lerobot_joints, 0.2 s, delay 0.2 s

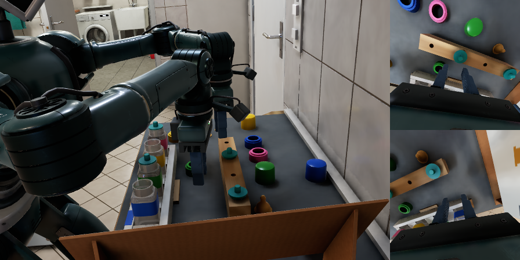R joints 100 45 -93 111 -81 91 -105, 419 -167 162, -1 0 -100, -16 -99 0, 30. L joints 95 22 -89 89 95 -93 74, 476 57 153, -1 0 -100, 12 -99 0, 33. Torso joints 305. Base. Camera 434 -766 509, -3 92 -39, 100 -1 -8
{"right_j1.pos": 100.3, "right_j2.pos": 44.9, "right_j3.pos": -93.1, "right_j4.pos": 111.0, "right_j5.pos": -81.4, "right_j6.pos": 91.3, "right_j7.pos": -105.0, "right_grip.pos": 27, "left_j1.pos": 94.7, "left_j2.pos": 21.9, "left_j3.pos": -88.8, "left_j4.pos": 89.3, "left_j5.pos": 94.6, "left_j6.pos": -93.1, "left_j7.pos": 74.3, "left_grip.pos": 30, "t1.pos": 304.7, "forward.pos": 0.0, "left.pos": 0.0, "turn_left.pos": 0.0}

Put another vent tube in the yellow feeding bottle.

{"right_j1.pos": 100.3, "right_j2.pos": 44.9, "right_j3.pos": -93.1, "right_j4.pos": 110.9, "right_j5.pos": -81.3, "right_j6.pos": 91.3, "right_j7.pos": -105.1, "right_grip.pos": 27, "left_j1.pos": 93.3, "left_j2.pos": 19.1, "left_j3.pos": -89.6, "left_j4.pos": 84.3, "left_j5.pos": 92.7, "left_j6.pos": -91.5, "left_j7.pos": 72.7, "left_grip.pos": 30, "t1.pos": 304.7, "forward.pos": 0.1, "left.pos": 0.2, "turn_left.pos": 0.0}
